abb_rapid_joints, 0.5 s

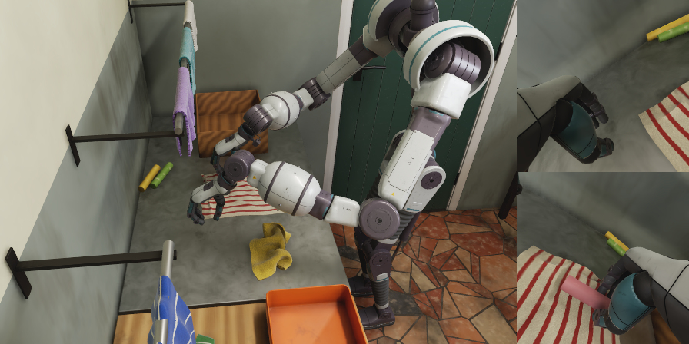R joints 39 24 -50 103 8 -85 58, 658 -41 872, 1 0 -100, 99 -13 1, 25, tips 22 35 153, 30 81 155, 6 81 154. L joints 34 28 -27 95 20 -74 28, 734 218 876, -2 0 -100, -100 -1 2, 29, tips 21 -33 153, 30 -83 154, 6 -83 154. Torso joints 566. Base. Camera 666 1351 1913, -7 -79 -60, -100 10 -1
T_ROB_R: MoveAbsJ [39.3,24.0,-50.4,103.5,8.0,-85.0,58.2], vmax, fine, tool0;
T_ROB_R: g_MoveTo 25.2;
T_ROB_R: Set_thumb [21.7,35.5,152.7];
T_ROB_R: Set_index [29.8,80.9,154.5];
T_ROB_R: Set_middle [6.0,81.2,154.3];
T_ROB_L: MoveAbsJ [34.2,27.6,-27.5,94.7,20.0,-73.8,27.9], vmax, fine, tool0;
T_ROB_L: g_MoveTo 29.4;
T_ROB_L: Set_thumb [21.4,-33.2,153.0];
T_ROB_L: Set_index [29.7,-83.1,154.5];
T_ROB_L: Set_middle [6.3,-82.9,154.1];
Set_torso [566.0];
Set_base [0.0,0.0,0.0];

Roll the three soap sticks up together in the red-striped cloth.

T_ROB_R: MoveAbsJ [35.6,24.9,-53.8,110.2,6.9,-85.2,56.7], vmax, fine, tool0;
T_ROB_R: g_MoveTo 10.3;
T_ROB_R: Set_thumb [20.7,42.5,150.7];
T_ROB_R: Set_index [29.7,75.5,153.2];
T_ROB_R: Set_middle [6.0,77.9,153.3];
T_ROB_L: MoveAbsJ [34.2,27.6,-27.5,94.6,19.9,-73.8,27.9], vmax, fine, tool0;
T_ROB_L: g_MoveTo 29.9;
T_ROB_L: Set_thumb [21.5,-32.9,153.0];
T_ROB_L: Set_index [29.7,-83.6,154.5];
T_ROB_L: Set_middle [6.3,-83.2,154.1];
Set_base [-0.2,0.0,0.0];
